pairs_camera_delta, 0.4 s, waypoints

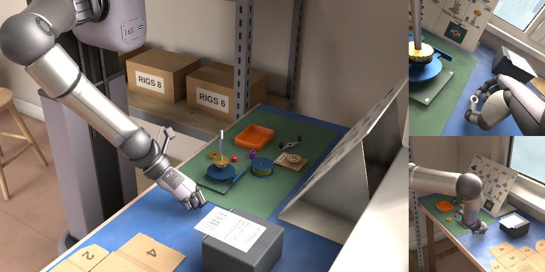R -22 154 1019, 27 66 70, 72 34 -60, 5, tips 15 26 90, 15 50 92, 5 37 55, -9 35 49. Base. Camera 652, -1 -86 -51

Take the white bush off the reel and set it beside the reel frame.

position x=+0 y=+4 z=+2 rotation rx=-0.1 ry=+0.1 rz=-0.1 grip=+6 thumb thumb_x=+0 thumb_y=-4 thumb_z=+0 index index_x=+0 index_y=+5 index_z=+0 middle middle_x=+0 middle_y=+0 middle_z=+0 ring ring_x=+0 ring_y=+0 ring_z=+0 | base forward=+0 left=+0 turn_left=+0.0
